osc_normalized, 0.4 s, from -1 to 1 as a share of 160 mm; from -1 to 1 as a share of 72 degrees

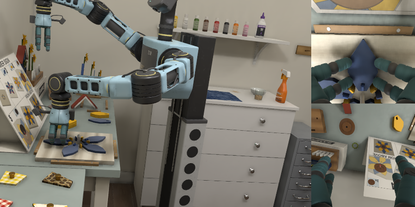R 545 -162 1152, 0 0 -100, 0 100 0, 112, tips 19 -66 131, 19 66 131, -19 66 131, -19 -66 131. L 501 230 865, 0 0 -100, -20 -98 0, 32, tips 19 24 109, 19 -24 110, -19 -25 110, -19 24 110. Base. Camera 632 1396 1355, -37 -89 -26, -93 35 12

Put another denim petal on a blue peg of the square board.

[0.000, 0.000, 0.000, 0.000, 0.000, 0.000, -1.00, 0.000, 0.000, 0.000, 0.000, 0.000, 0.000, 0.000, 0.000, 0.000, 0.000, 0.000, 0.000, -0.043, -0.054, 0.165, 0.000, 0.000, 0.000, 0.20, 0.000, 0.029, 0.024, 0.000, -0.035, 0.022, 0.000, -0.030, 0.022, 0.000, 0.028, 0.023, 0.000, 0.000, 0.000]
